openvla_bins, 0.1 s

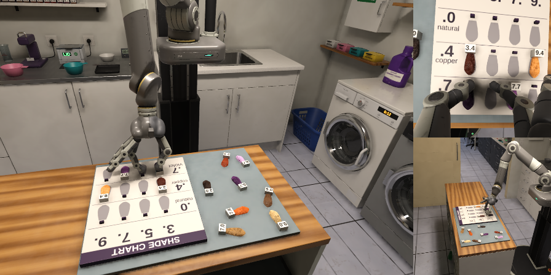R -196 97 864, 0 97 24, -96 6 -26, 32, tips 0 -28 175, 30 125 157, 0 27 179, -30 124 157. Base. Camera 617, 4 -85 -53

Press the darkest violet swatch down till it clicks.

128 130 129 128 128 128 55 128 128 128 128 128 128 128 128 128 128 128 128 128 128 128
